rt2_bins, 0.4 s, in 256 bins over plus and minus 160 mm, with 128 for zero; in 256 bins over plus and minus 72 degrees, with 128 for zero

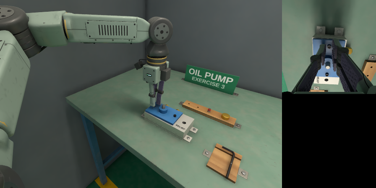R 664 -173 74, 0 0 -100, 88 -48 0, 13. Camera 221 -183 373, 85 12 -52, 13 -99 -1

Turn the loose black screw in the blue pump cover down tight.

0 128 128 122 128 128 134 227
